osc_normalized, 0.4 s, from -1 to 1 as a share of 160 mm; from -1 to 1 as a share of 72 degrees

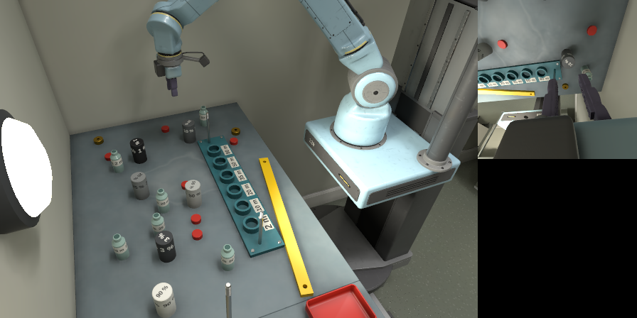R 563 -215 207, 2 0 -100, 8 -100 0, 30. Camera 710 698 736, -27 -71 -65, -94 35 0

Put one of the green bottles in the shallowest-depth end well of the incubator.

[0.538, 0.135, -0.236, -0.002, -0.013, 0.018, 0.16]
